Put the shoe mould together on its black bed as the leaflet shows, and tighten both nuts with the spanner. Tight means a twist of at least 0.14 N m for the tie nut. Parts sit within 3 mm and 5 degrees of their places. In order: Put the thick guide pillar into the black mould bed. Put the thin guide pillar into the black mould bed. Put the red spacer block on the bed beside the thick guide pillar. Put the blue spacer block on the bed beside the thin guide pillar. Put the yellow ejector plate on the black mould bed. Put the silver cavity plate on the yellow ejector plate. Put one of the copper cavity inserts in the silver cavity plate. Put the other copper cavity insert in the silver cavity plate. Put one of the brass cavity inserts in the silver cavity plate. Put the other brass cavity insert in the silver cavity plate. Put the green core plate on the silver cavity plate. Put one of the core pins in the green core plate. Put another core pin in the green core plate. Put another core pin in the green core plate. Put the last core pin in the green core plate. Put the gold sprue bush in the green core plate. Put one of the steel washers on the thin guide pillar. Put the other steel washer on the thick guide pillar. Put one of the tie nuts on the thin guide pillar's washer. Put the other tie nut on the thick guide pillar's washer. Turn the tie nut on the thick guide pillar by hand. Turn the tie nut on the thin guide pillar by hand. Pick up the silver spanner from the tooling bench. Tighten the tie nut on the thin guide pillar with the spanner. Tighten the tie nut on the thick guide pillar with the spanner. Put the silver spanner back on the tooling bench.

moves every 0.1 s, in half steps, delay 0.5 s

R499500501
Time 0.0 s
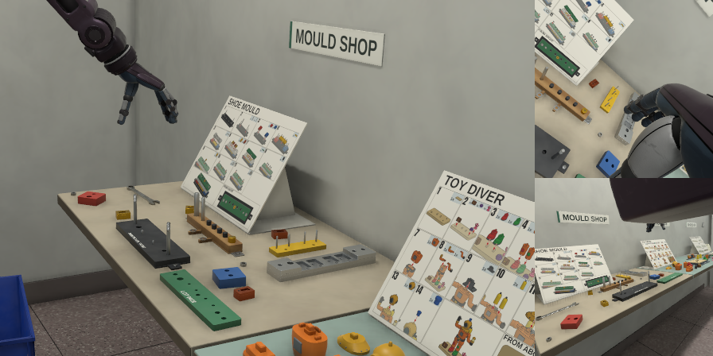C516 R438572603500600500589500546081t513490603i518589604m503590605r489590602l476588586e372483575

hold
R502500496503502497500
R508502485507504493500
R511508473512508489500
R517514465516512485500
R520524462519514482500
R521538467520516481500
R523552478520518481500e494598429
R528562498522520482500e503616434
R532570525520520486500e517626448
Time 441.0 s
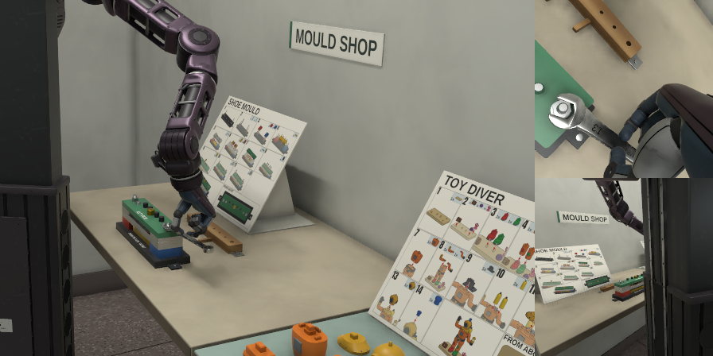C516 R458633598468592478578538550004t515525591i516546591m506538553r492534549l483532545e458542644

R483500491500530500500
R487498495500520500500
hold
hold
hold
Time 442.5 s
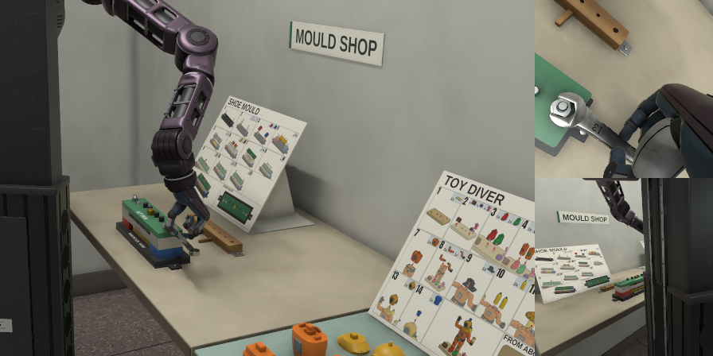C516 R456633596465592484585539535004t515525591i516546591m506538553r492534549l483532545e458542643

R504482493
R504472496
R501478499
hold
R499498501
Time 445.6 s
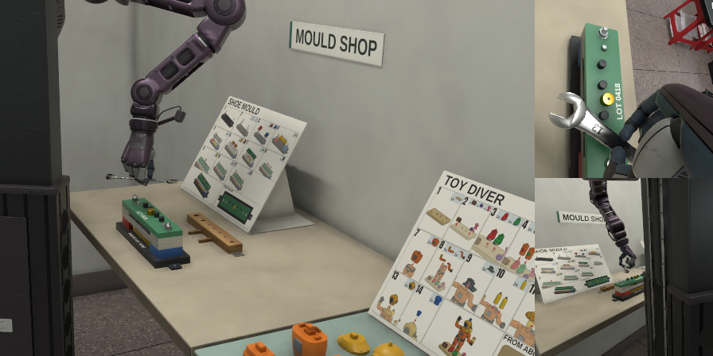C516 R430618650511593534466536413004t515525591i516546591m506538553r492534549l483532545e472519668

R493504548500580500500
R492506546501580501500
R491512549501580501500
R493518548500578500500
R495534541500566500500
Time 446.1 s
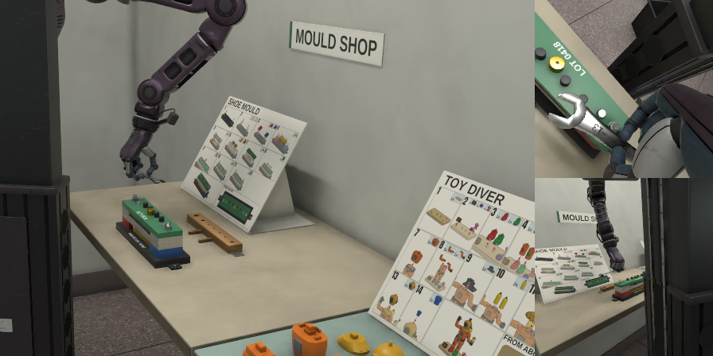C516 R427620663530594517417535457004t515525591i516546591m506538553r492534549l483532545e472518670

R496546528501548501500
R497534514501526501500
hold
hold
hold
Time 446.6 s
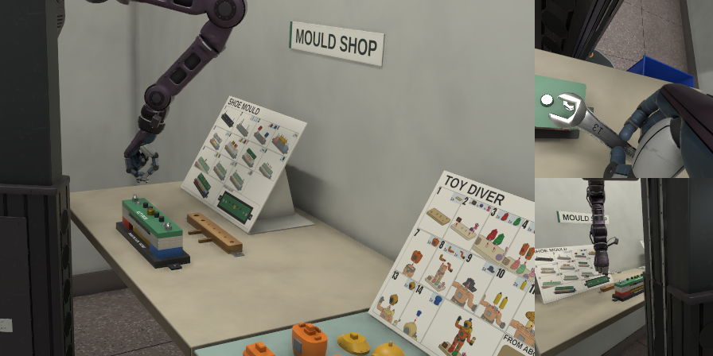C516 R426623675534594493409534521004t515525591i516546591m506538553r492534549l483532545e472522670

hold
hold
hold
hold
hold
R500510503502502493500
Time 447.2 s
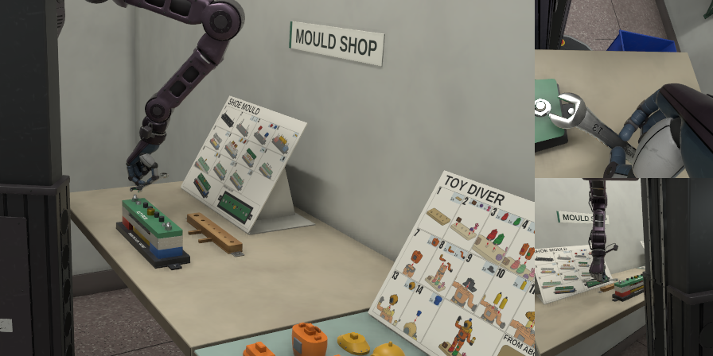C516 R426629677532594489413534536004t515525591i516546591m506538553r492534549l483532545e471526668

R503518503503504489500e494520500
R501518501
R500514500
R497508497499500499500
R497504494
R497500494
R497500494
R497498494
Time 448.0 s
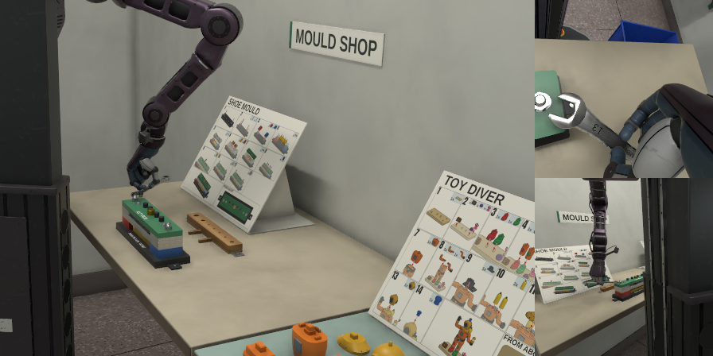C516 R427633677536593490415537538004t515525591i516546591m506538553r492534549l483532545e470529668

R497500494
R497500491
R496500490
R498498489
R498496489
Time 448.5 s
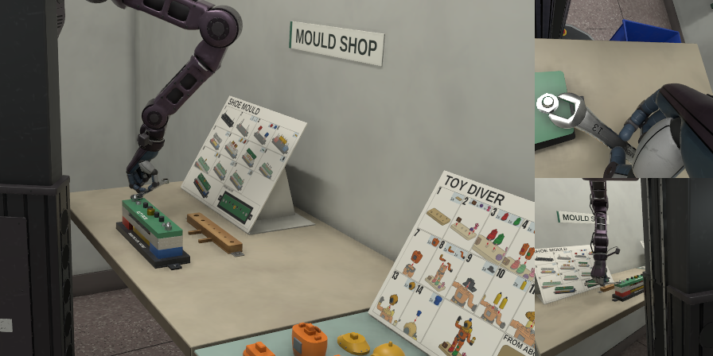C516 R427633676537592489415538538004t515525591i516546591m506538553r492534549l483532545e469530667

hold
hold
Rl500499501
hold
hold
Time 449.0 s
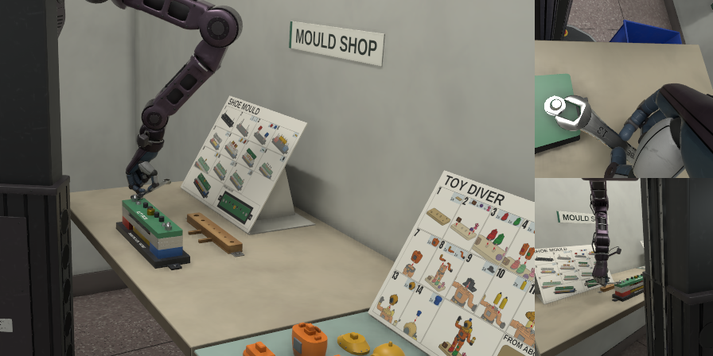C516 R427633674536592489416538538004t514525591i516546591m506538553r492534549l483532545e469530667

hold
hold
R497506506501510504500t500497502i498511502m500499507r499500504l500501504
R495510513504522510500t500493502i498516502r499500505
R497514520507534516500
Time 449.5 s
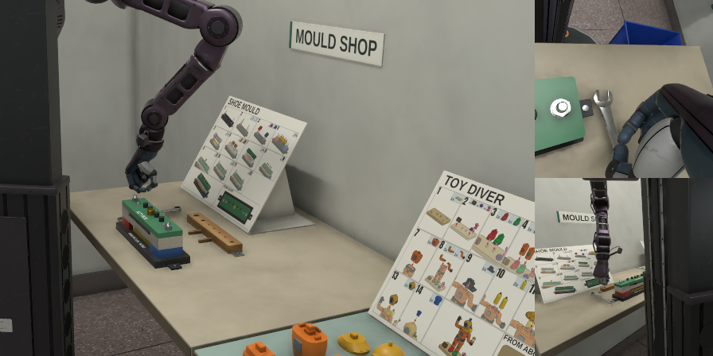C516 R427633673536592489416538538000t515528589i516542589m506538553r492534549l483532546e470529666

R496518523509544522500i499507501m499500504
R494524525512552524500r500500502
R494528525515554522500m500500502
R497536517514544517500
R498540510510530510500r500500501
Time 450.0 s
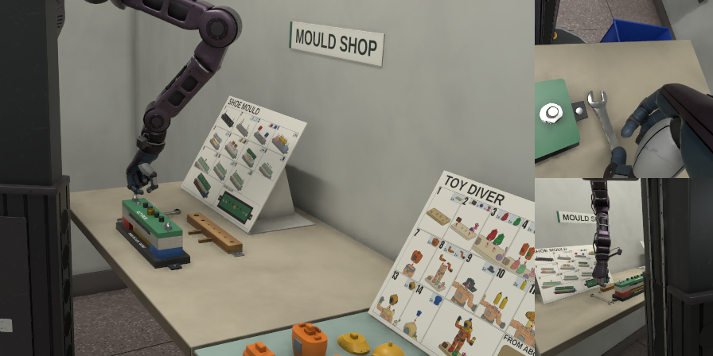C516 R426635675529595487419531550011t515523590i515555591m506537559r491534553l482532549e469530665

R498528507504516504500
hold
R498500504
hold
hold
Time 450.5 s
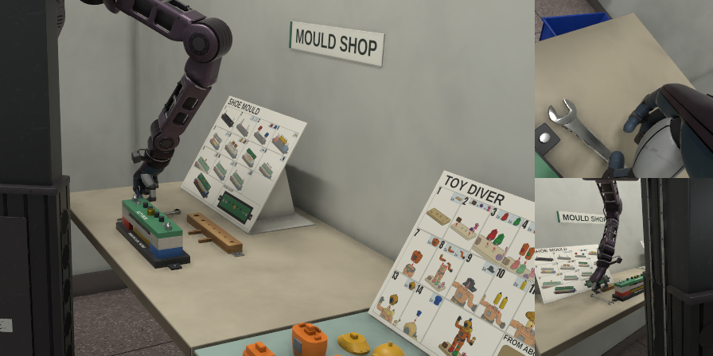C516 R425643680507599490442512581013t515521591i514557592m505537562r491534555l482532550e461539646

R500512500501498499500
R503526500
R501530501
R500526503
R497518503
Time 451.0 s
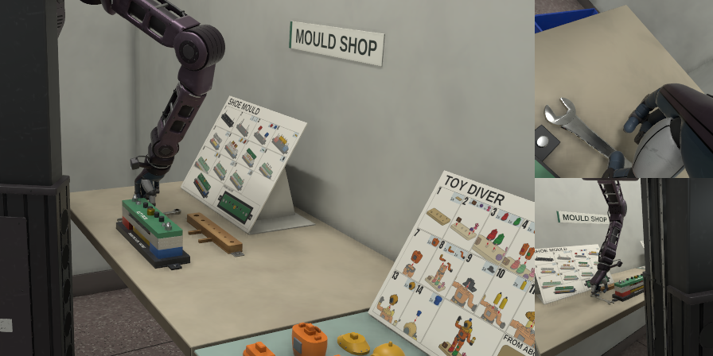C516 R425645681506599491444511582013t515521591i514557592m505537562r491534555l482532550e460540645

R497512503
R499506501
R499504501
R500504500500500500500
hold
